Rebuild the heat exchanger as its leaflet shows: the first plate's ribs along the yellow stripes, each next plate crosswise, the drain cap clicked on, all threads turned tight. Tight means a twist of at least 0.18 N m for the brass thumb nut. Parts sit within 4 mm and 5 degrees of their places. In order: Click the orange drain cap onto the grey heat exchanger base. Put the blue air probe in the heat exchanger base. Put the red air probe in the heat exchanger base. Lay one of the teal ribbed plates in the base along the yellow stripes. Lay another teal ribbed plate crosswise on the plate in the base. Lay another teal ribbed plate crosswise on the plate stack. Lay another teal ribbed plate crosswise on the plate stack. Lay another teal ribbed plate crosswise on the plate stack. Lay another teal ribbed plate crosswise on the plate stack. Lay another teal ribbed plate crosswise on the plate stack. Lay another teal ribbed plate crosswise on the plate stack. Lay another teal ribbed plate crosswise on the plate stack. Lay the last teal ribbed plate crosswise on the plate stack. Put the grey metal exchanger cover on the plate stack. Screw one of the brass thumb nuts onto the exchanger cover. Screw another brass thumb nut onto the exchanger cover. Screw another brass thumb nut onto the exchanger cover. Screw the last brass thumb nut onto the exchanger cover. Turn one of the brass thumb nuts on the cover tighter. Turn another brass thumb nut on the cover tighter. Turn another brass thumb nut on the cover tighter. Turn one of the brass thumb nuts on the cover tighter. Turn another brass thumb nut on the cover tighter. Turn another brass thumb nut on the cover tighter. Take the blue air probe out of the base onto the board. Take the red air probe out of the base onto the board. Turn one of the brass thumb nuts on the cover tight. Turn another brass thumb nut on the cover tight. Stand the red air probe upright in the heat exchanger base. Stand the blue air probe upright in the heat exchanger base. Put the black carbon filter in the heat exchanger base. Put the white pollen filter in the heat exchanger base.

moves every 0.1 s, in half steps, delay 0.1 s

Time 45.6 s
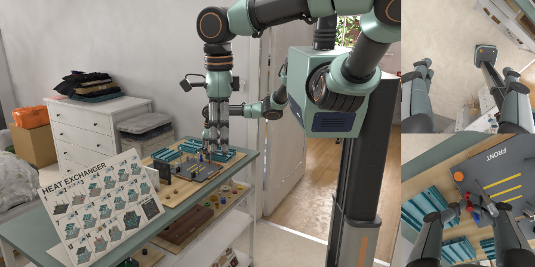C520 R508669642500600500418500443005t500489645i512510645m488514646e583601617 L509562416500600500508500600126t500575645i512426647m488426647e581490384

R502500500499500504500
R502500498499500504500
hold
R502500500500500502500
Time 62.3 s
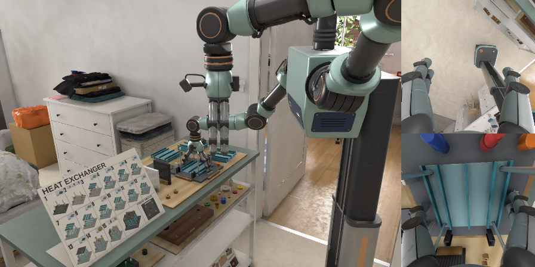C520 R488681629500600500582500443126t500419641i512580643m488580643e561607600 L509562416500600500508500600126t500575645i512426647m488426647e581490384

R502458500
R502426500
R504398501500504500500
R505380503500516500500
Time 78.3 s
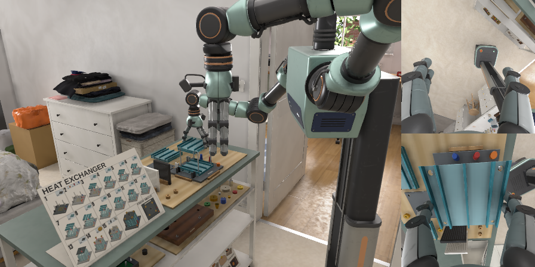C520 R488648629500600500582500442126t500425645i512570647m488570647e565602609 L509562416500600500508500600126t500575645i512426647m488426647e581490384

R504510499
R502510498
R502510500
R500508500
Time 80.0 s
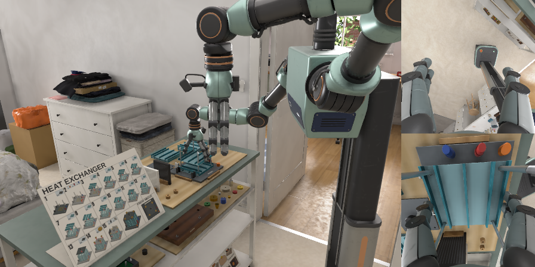C520 R489668629501600500582500442126t500425645i512569647m488569647e564606604 L509562416500600500508500600126t500575645i512426647m488426647e581490384

R502526500
hold
hold
hold
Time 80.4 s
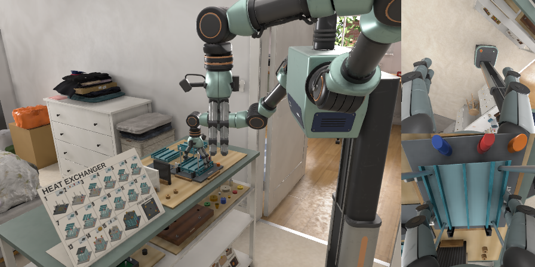C520 R488675629500600500582500442126t500425645i512569647m488569647e563607602 L509562416500600500508500600126t500575645i512426647m488426647e581490384

hold
hold
Rt500508503i500493502m500493502
Rt500499500i500500501m500500501
Rt500499500i500502500m500502500
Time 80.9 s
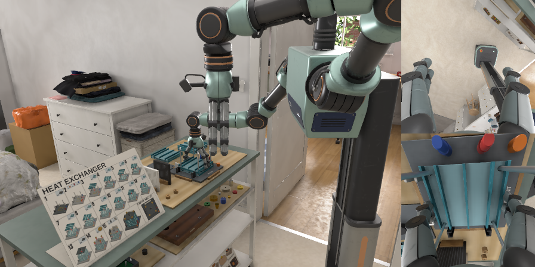C520 R489675629500600500582500442126t500425645i512569647m488569647e563607602 L509562416500600500508500600126t500575645i512426647m488426647e581490384

Rt500498499i500503500m500503500
Rt500497498i500503499m500503499
Rt500494496i500508497m500507497
Rt500497498i500507497m500507497
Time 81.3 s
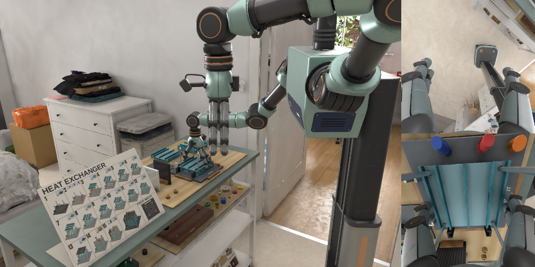C520 R489675629500600500582500442126t500421643i512573647m488573647e563607602 L509562416500600500508500600126t500575645i512426647m488426647e581490384

R502498498
Rm500503498
hold
Ri500501499
hold
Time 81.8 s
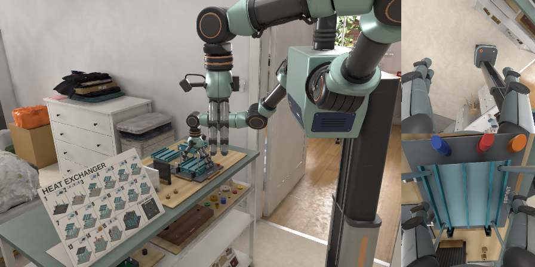C520 R489675629500600500582500442126t500418642i512579644m488579643e563607602 L509562416500600500508500600126t500575645i512426647m488426647e581490384

hold
hold
R502488500
R502468500
R502450500
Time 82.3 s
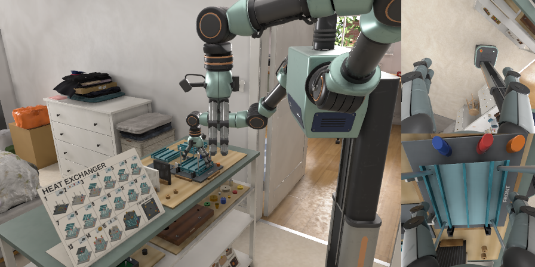C520 R489674629500600500582500442126t500419642i512580643m488580643e563607602 L509562416500600500508500600126t500575645i512426647m488426647e581490384

R502434498
R504418501
R503398503500502500500
R513398515500504500500
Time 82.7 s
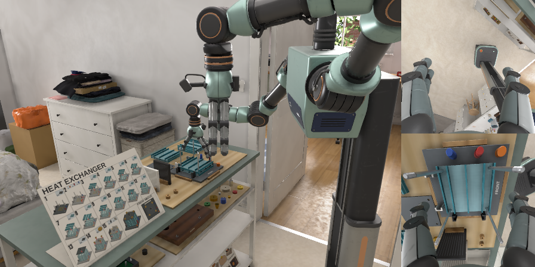C520 R489658629500600500582500442126t500419642i512580643m488580643e565605606 L509562416500600500508500600126t500575645i512426647m488426647e581490384

R533416538498506500500
R552454561498508500500
R564492580500510500500
R567524585500510500500
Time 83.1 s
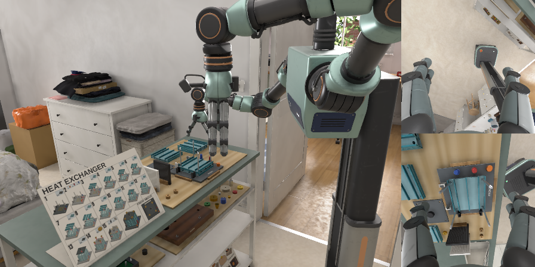C520 R496644638500600500578500438126t500419642i512580643m488580643e571598617 L509562416500600500508500600126t500575645i512426647m488426647e581490384

R567538585498510500500
R561552577500510502500
R553570565500510502500
R541582548500508500500
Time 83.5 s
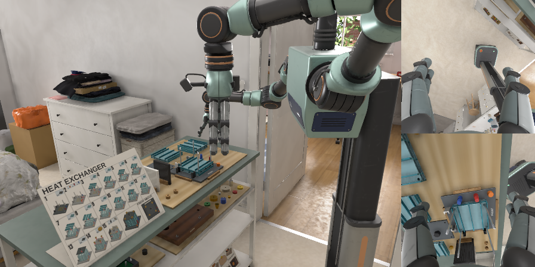C520 R510654656500600500573500432126t500419642i512580643m488580643e583591626 L509562416500600500508500600126t500575645i512426647m488426647e581490384

R523580526
R510560508502502500500
R504526501
hold
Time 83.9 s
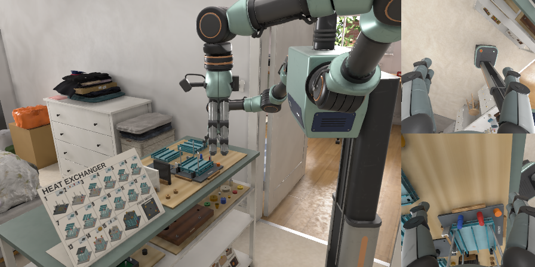C520 R514669661500600499571500430126t500419642i512580643m488580643e583594624 L509562416500600500508500600126t500575645i512426647m488426647e581490384

hold
hold
hold
B499498502
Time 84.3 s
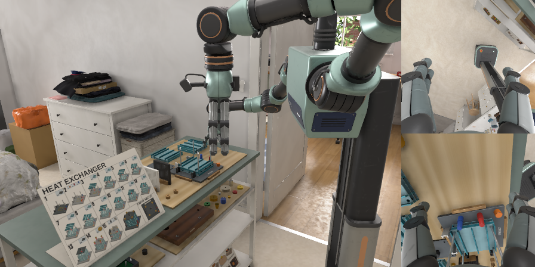C520 R514669661500600500571500430126t500419642i512580643m488580643e583595623 L509562416500600500508500600126t500575645i512426647m488426647e581490384

B497493507
B493484515
B489476524
B486468532
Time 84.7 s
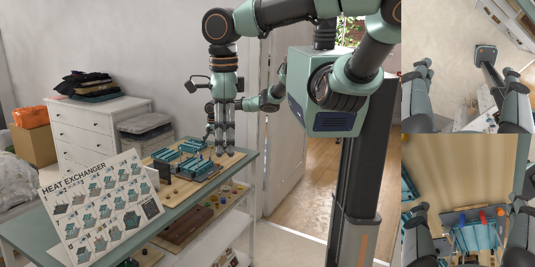C520 R511669661500600500573500432126t500419642i512580643m488580643e582595626 L513562416501600501505499600126t500575645i512426647m488426647e585490386

B484461538
B481454544
B479448550
B477444555
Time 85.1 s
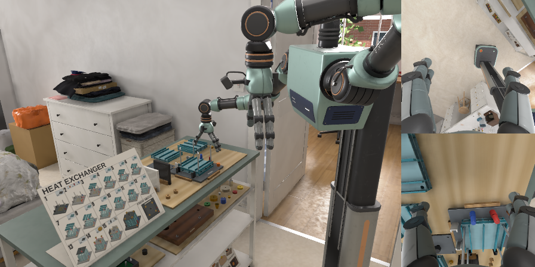C520 R501669667500600500581500442126t500419642i512580643m488580643e576594638 L534562424500600500493500600126t500575645i512426647m488426647e606490401

B476440558
B475436562
B475435563
B475435563
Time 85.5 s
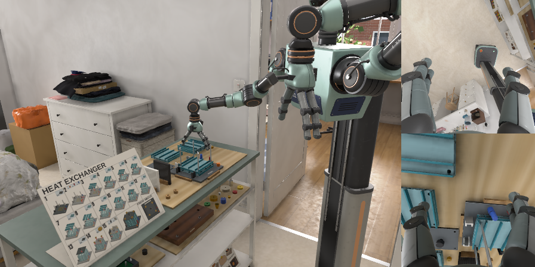C520 R485669671500600500590500457126t500419642i512580643m488580643e564595656 L560562438500600500475500597126t500575645i512426647m488426647e635490427

B475436562
B476438560
B477441558
B478446553
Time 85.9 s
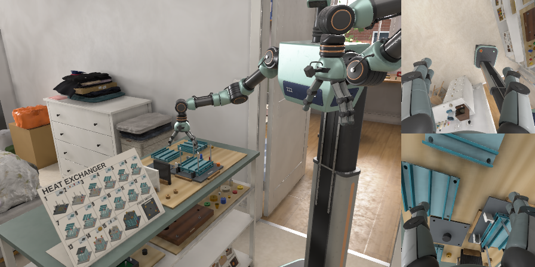C520 R467669673500600500597500475126t500419642i512580643m488580643e547595672 L585562459500600500457500590126t500575645i512426647m488426647e660490462

B480451549
B481455545
B484462537
B487469530
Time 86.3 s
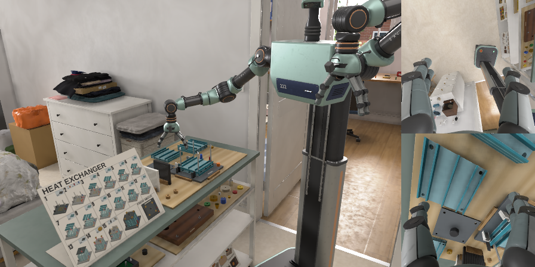C520 R453669672500600500599500489126t500419642i512580643m488580643e532595683 L601562476500600500445500583126t500575645i512426647m488426647e676490492

B491477523
B493485515
B497493507
hold
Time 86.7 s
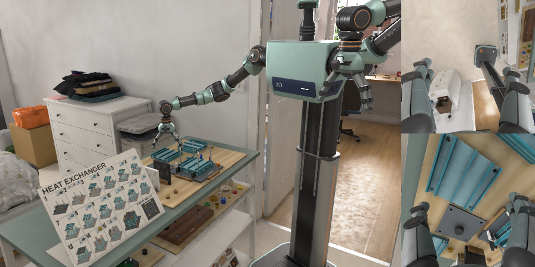C520 R447670671500600500600500495126t500419642i512580643m488580643e524595687 L606561485500600500440500580126t500575645i512426647m488426647e682490507

hold
hold
hold
hold
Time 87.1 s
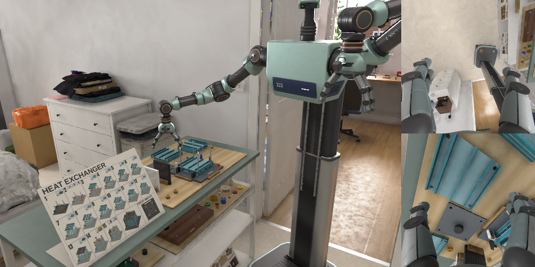C520 R447669670500600500600500495126t500419642i512580643m488580643e524595687 L607562483500600500440500580126t500575645i512426647m488426647e682490508

hold
hold
hold
hold
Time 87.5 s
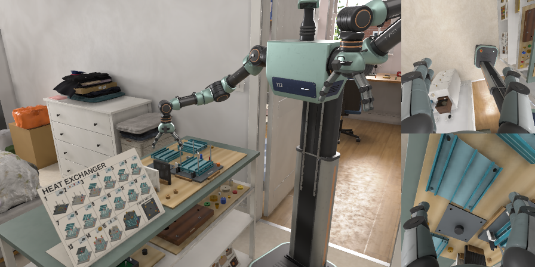C520 R447669671500600500600500495126t500419642i512580643m488580643e524595688 L607562485500600500440500580126t500575645i512426647m488426647e682490508

R493498523500534500500
R484502544500568500500
R484518544500574500500
R489534532500566500500
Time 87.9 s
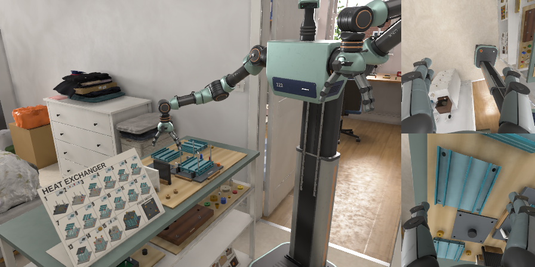C520 R445670676500600500593500464126t500419642i512580643m488580643e522593687 L607562484500600500440500580126t500575645i512426647m488426647e682490508

R497524514500540500500
R502506502
hold
hold
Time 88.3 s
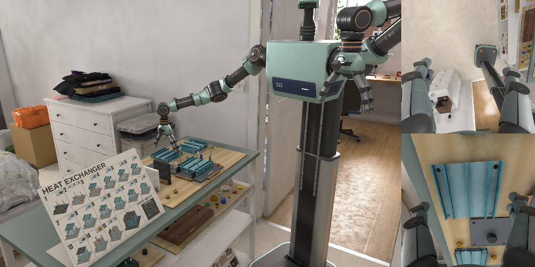C520 R444675679500600500582500442126t500419642i512580643m488580643e520594684 L606562484500600500440500580126t500575645i512426647m488426647e682490508

R503514503
R503530503
R502534500
R500526500
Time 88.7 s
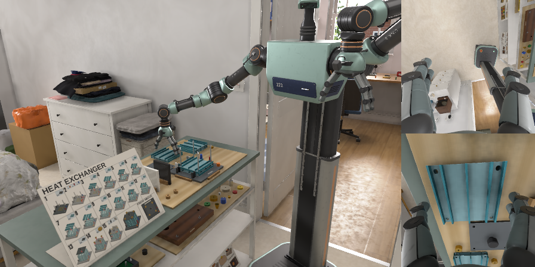C520 R444679679500600500582500443126t500419642i512580643m488580643e520595682 L607562484500600500440500580126t500575645i512426647m488426647e682490508

R502514500
hold
hold
hold
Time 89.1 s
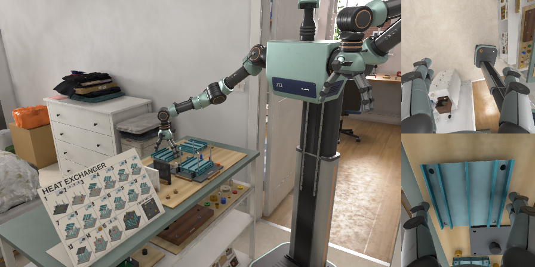C520 R444682679500600500582500443126t500419642i512580643m488580643e519595679 L607562484500600500440500580126t500575645i512426647m488426647e682490508

Rt500506503i500497502m500497502
Rt500506504i500496503m500496503
Ri500496503m500496503
Rt500503501i500494502m500494502
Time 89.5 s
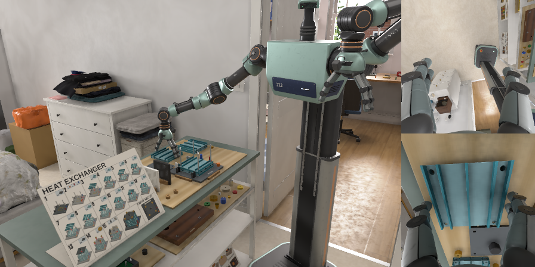C520 R444682679500600500582500443126t500423645i512578645m488578645e519595679 L607562484500600500440500580126t500575645i512426647m488426647e682490508

Rt500504500i500493501m500492501
Ri500494501
Rt500501501i500498501m500499501
Rt500508504i500495503m500495503
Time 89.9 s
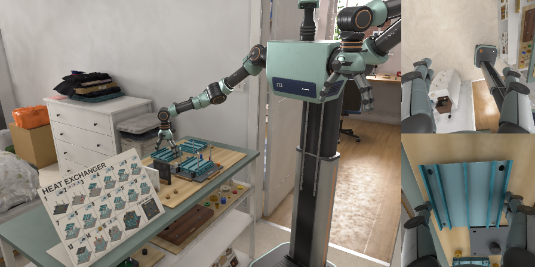C520 R444682679500600500582500443126t500425644i512572646m488572646e519595679 L607562484500600500440500580126t500575645i512426647m488426647e682490508

Rt500515505i500490504m500490504
Rt500517505i500488504m500487504
R502492500t500517505i500487503m500487503
R502464500i500486503m500486503
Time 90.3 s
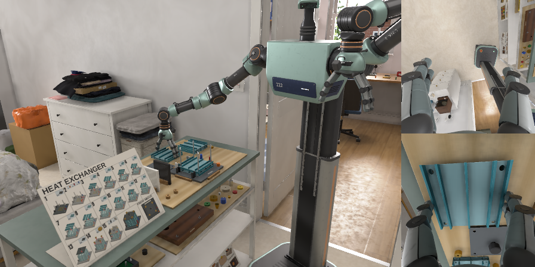C520 R444682679500600500582500443126t500427646i512572647m488572647e519595679 L607562484500600500440500580126t500575645i512426647m488426647e682490508

R502432498500504502500
R512404492500518500500i500487503m500487503
R523390480500534500500
R534396465500548500500
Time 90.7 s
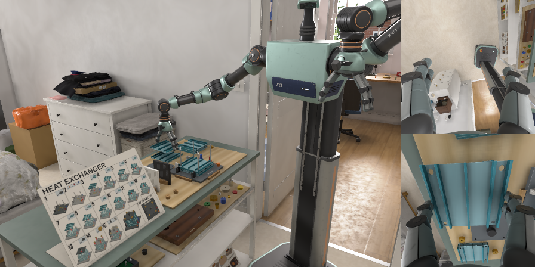C520 R445666678499600500576501435126t500426646i512571647m488571647e522592688 L606562484500600500440500580126t500575645i512426647m488426647e682490508

R545416453498556500500
R554436440498558500500
R560452433498560498500
R564466432498560498500
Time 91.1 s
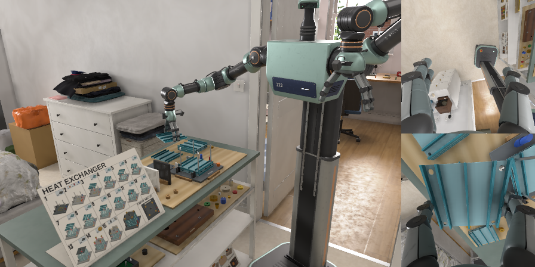C520 R455650667499600501545501410126t500426646i512571647m488571647e525582702 L607562484500600500440500580126t500575645i512426647m488426647e682490508

R565474430498560500500
R565478430498560500500
R565480430498560500500
R567482429498560500500
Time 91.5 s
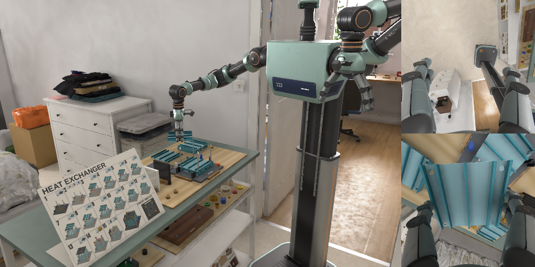C520 R469645651499600501501501400126t500426646i512571647m488571647e527579705 L607562484500600500440500580126t500575645i512426647m488426647e682490508

R567480427498560500500
R568486425500560500500
R568496425500556500500
R551520446498544500500
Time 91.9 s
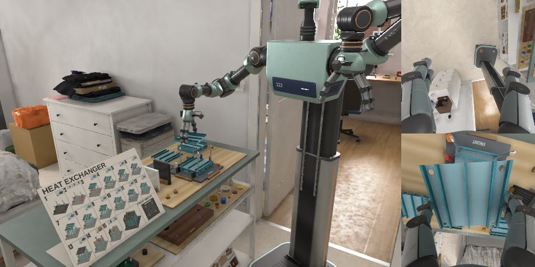C520 R483642635499600501458500409126t500426646i512571647m488571647e531591699 L607562484500600500440500580126t500575645i512426647m488426647e682490508

R527538471500526500500
R512530490500512498500
hold
hold
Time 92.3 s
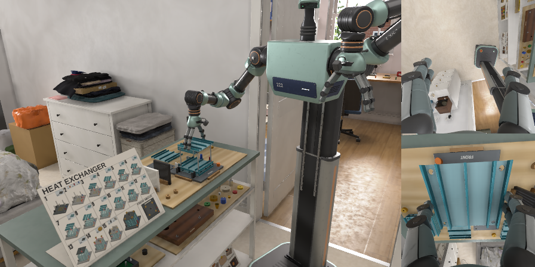C520 R489648629500600501443500418126t500426646i512571647m488571647e538605688 L607562484500600500440500580126t500575645i512426647m488426647e682490508

hold
hold
hold
R502500500
R500502500
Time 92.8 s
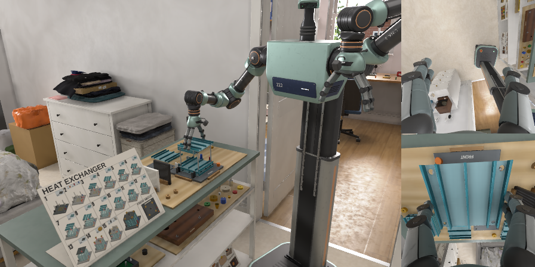C520 R488648629500600500443500418126t500426646i512571647m488571647e538605689 L607562484500600500440500580126t500575645i512426647m488426647e682490508

R500504502
R500506502
R500508502
R502510502
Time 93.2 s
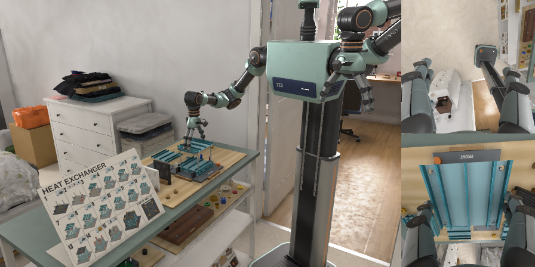C520 R488649629500600500443500418126t500426646i512571647m488571647e539606688 L607562484500600500440500580126t500575645i512426647m488426647e682490508

R502510500
R502508500
R502508500
R502510502
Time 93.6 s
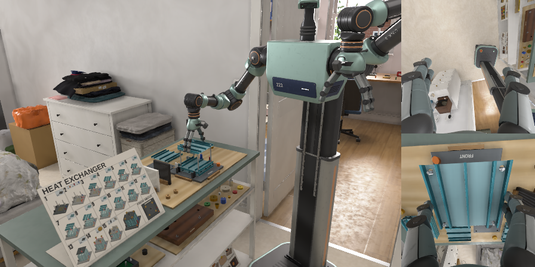C520 R488651629500600500443500418126t500426646i512571647m488571647e540607687 L607562484500600500440500580126t500575645i512426647m488426647e682490508

R502510502
R502496502
hold
hold
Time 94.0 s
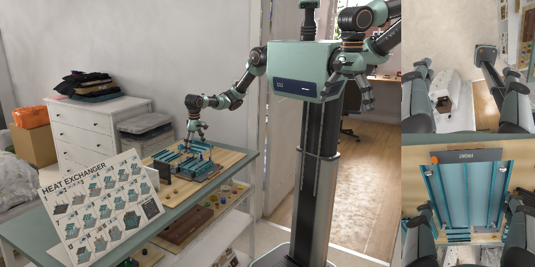C520 R488652629500600500443500418126t500426646i512571647m488571647e540607687 L607562484500600500440500580126t500575645i512426647m488426647e682490508

hold
hold
hold
hold
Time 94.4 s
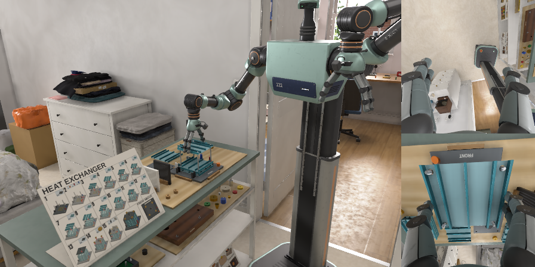C520 R488652629500600500443500418126t500426646i512571647m488571647e540607687 L607562484500600500440500580126t500575645i512426647m488426647e682490508

R502498502
hold
R501504504
R502508502
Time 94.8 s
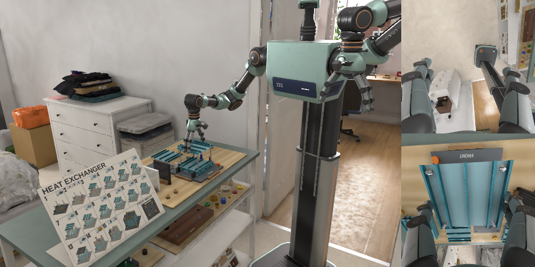C520 R488652629500600500443500418126t500426646i512571647m488571647e540607687 L607562484500600500440500580126t500575645i512426647m488426647e682490508

R503506503
hold
hold
hold
R500522500
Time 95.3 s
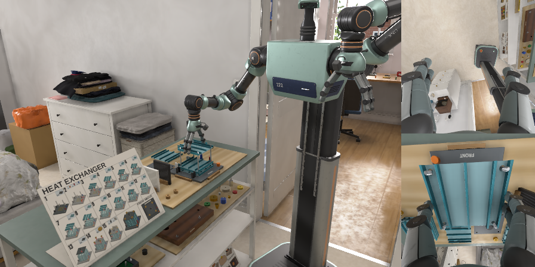C520 R488653629500600500443500418126t500426646i512571647m488571647e541607687 L607562484500600500440500580126t500575645i512426647m488426647e682490508

R500548500
R502566500
R502570502500500502500
R502560502
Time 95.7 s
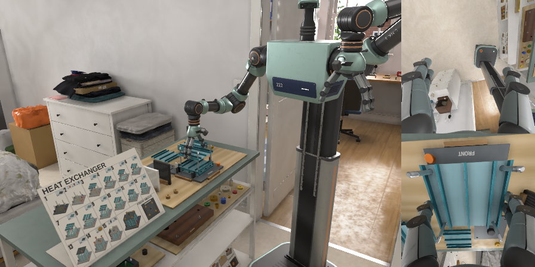C520 R488663629500600500443501418126t500426646i512571647m488571647e545611684 L607562484500600500440500580126t500575645i512426647m488426647e682490508

R502544502
R502524502
hold
hold
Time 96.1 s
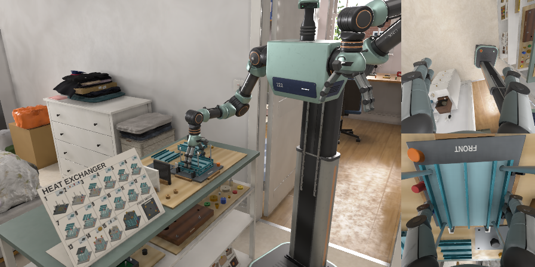C520 R488673629500600500443500418126t500426646i512571647m488571647e549614681 L607562484500600500440500580126t500575645i512426647m488426647e682490508

Rt500513504i500491503m500491503
Rt500504501i500497501m500497501
Rt500499500i500501500m500501500
Rt500498499i500502500m500502500
Rt500497499i500503500m500503500
Rt500496498i500504499m500504499
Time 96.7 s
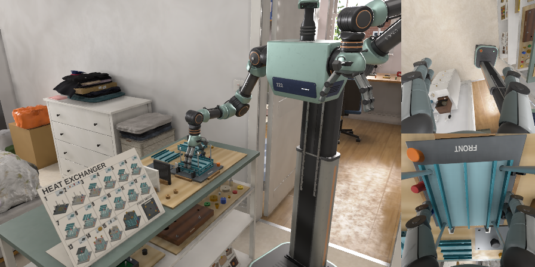C520 R488673629500600500443500418126t500424645i512574646m488573646e549614680 L607562484500600500440500580126t500575645i512426647m488426647e682490508

Rt500495497i500506497m500506497
Rt500497498
hold
hold
